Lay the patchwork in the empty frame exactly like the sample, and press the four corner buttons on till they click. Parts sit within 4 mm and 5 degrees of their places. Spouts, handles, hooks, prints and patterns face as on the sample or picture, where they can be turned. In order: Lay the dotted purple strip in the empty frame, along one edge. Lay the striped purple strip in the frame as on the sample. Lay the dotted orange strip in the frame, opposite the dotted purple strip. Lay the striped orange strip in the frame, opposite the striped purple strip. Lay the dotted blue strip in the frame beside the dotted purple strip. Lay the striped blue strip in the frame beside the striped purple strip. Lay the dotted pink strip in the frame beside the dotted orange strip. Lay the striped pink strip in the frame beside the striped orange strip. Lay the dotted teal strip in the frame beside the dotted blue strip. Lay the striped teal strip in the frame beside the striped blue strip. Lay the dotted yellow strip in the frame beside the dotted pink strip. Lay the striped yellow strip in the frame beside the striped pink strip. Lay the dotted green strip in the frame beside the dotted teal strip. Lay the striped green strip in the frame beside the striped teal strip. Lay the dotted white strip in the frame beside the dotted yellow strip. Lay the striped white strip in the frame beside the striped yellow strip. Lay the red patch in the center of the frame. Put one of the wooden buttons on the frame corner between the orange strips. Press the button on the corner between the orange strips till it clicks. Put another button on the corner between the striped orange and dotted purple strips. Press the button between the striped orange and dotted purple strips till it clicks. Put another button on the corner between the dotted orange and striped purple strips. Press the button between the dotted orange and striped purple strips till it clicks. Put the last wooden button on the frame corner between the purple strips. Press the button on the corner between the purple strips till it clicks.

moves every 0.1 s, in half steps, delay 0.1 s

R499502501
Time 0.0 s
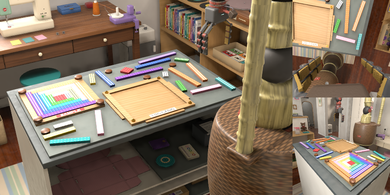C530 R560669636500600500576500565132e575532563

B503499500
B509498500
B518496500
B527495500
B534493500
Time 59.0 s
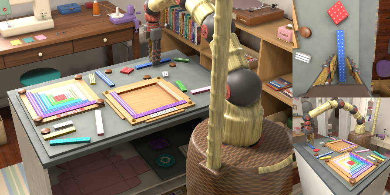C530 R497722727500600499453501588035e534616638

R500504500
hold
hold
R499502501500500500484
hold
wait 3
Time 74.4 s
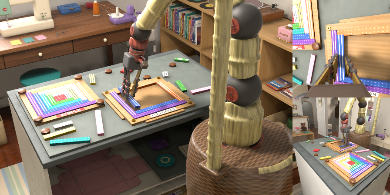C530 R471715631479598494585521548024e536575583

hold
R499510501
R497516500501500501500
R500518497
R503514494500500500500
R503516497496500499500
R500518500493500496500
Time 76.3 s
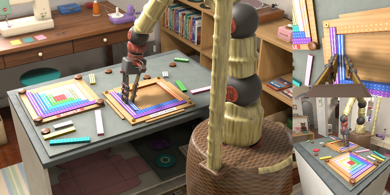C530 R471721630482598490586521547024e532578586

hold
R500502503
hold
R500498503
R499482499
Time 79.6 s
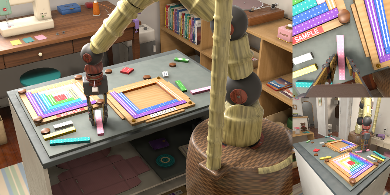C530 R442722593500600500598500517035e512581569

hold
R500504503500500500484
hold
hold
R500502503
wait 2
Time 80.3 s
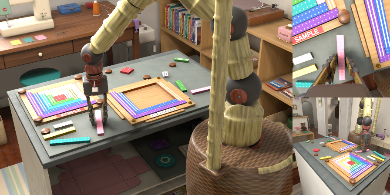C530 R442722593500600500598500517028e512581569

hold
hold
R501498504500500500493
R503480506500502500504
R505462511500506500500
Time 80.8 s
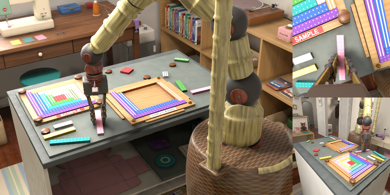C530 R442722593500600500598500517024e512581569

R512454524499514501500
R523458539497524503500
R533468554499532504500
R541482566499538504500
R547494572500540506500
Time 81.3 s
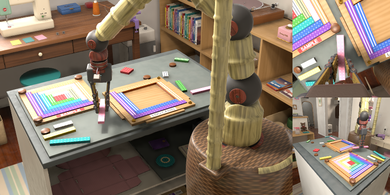C530 R447711600498600499600502501024e520575570

R548500576500540506500
R549502577500540506500
R549504580501540504500
R548502579503540506500
R549502577503540506500
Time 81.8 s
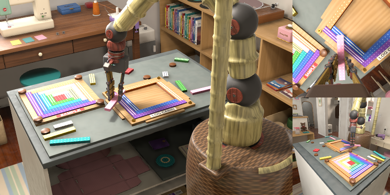C530 R459710619492600500594508466024e529573576

R549502577503540506500
R551504579501540504500
R549504580504540504500
R548504579504540504500
R545502573504540504500
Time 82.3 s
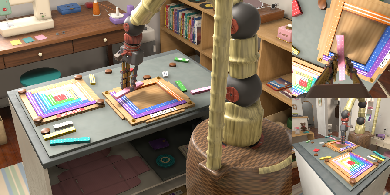C530 R472710639487599505575513435024e535573582

R541504566504538504500
R534512553506534503500
R525522540504530501500
R514526526504520501500
R505524514506508503500
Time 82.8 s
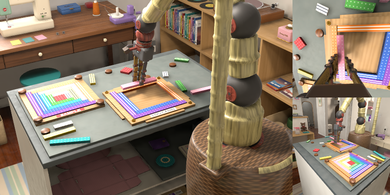C530 R482712654487598512549518415024e539574587

R501516504
R499508501503500500500
hold
hold
hold
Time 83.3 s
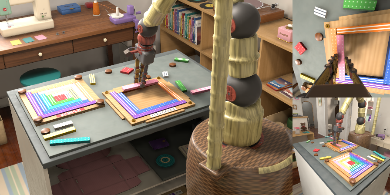C530 R483715656486598516546521414024e538575588

hold
hold
hold
R500504503
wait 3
R500512503509500492500
R503518503516500485500
R497520500513502488500
R493516498
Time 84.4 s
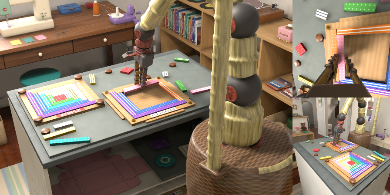C530 R483717656492597523547523415024e536576587

R494516500500500503500
R499518501496498507500
R500518506496500507500
R500516508497500506500
R500508508500500503500
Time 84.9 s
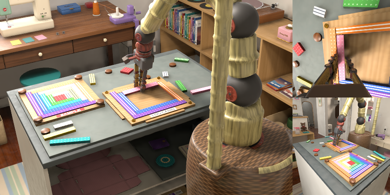C530 R483721657489597521546524415024e535577589

hold
hold
R499504501500500500511
hold
hold
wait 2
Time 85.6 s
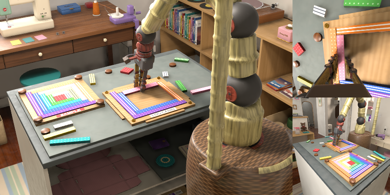C530 R483721657488597522546525415025e535577589

hold
R500500503
R504482501
R513462502499502499500
R532454502496502499500
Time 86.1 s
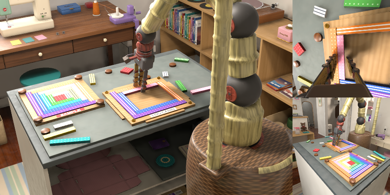C530 R483720657488597522546525415035e536577588

R555460502494502497500
R582478502493504496500
R598494500490504496500
R609504501489504494500
R616506502490504493500
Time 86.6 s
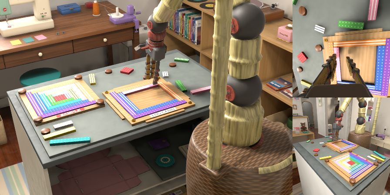C530 R499711657491598517545519413035e546571584

R619504502490504493500
R619504499490504493500
R619504499490504493500
R617506501490504493500
R612510501490504493500
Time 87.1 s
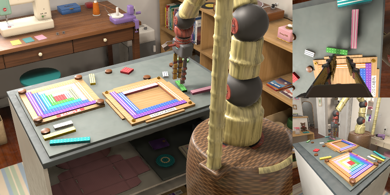C530 R529711656495600509542510410035e557568583

R600514501490504493500
R582522502492504494500
R561530503492504494500
R537534501
R517528500
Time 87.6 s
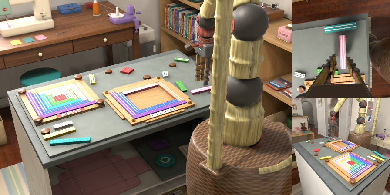C530 R553715656499600501539501408035e564569587

R504518501500500497500
R499508501
hold
hold
hold
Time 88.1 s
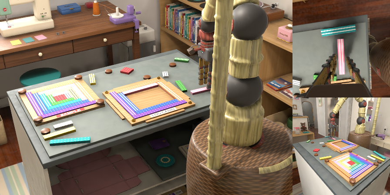C530 R556718656500600500539500408035e564571590

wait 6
R497512500
R497520500
R499524501
R499520501
hold
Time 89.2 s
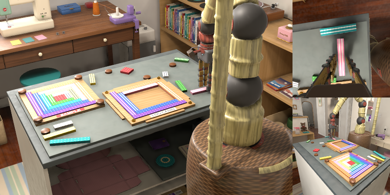C530 R555721656500600500539500408035e564572591

hold
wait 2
R499504501500500500484
hold
hold
R499502501
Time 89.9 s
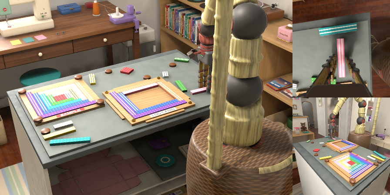C530 R555722656500600500539500408032e564573592

hold
hold
hold
R499502501500500500493
R497492500500500500504
R496472501500498500500
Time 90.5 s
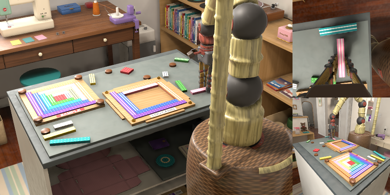C530 R556722656500600500539500408024e564573592

R489456500499490499500
R482454498496482499500
R473464495496472499500
R468478495496466499500
R461488494496462499500
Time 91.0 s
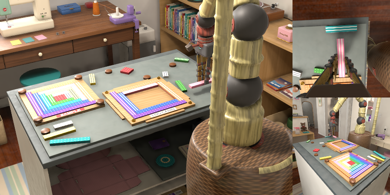C530 R552712655501600499550498413024e563569586

R458496494494460500500
R456502492494460500500
R456504492496460499500
R456504492496460499500
R455504493496460499500
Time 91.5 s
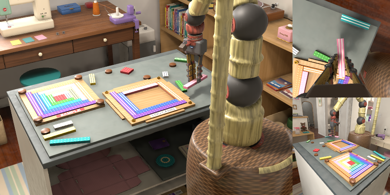C530 R542711653504600496577494436024e559569586

R456504492494460497500
R458502494496460496500
R456502495497462497500
R455502493497462497500
R456504492497460497500
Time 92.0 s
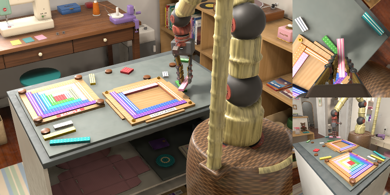C530 R531711651509599494594490468024e553570587

R458502494497460497500
R458502494497460497500
R456502495497462497500
R458504494499462496500
R458504494499460496500
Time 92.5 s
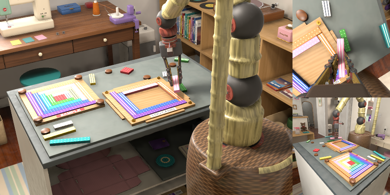C530 R520710649514599496599486503024e547571587

R458502494499460496500
R459502495499460496500
R466508497500464497500
R475518497500468497500
R484524498500476497500
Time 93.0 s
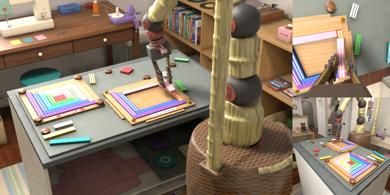C530 R510711647518598501591482537024e541572586

R490526501501486496500
R496522501
R497512500501498499500
R499504501501500499500
hold
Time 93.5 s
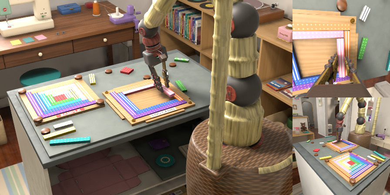C530 R507715646521598504585480548024e538574588

R500504503
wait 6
R501504501
hold
hold
hold
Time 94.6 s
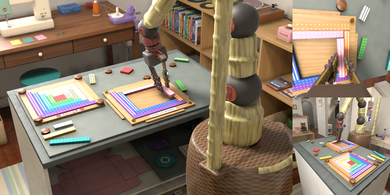C530 R508715646521598505585479548024e538574588

R500508503500500497500
R499514504503500494500
R497518506
R496516507
R497516506504500501500
R499518501507500504500
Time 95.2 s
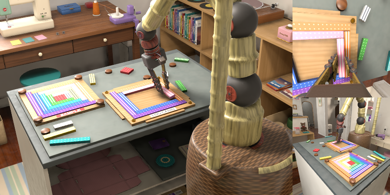C530 R507718647524597506585476547024e536576589

R503516500507500504500
R506510503506500503500
R506508503
hold
hold
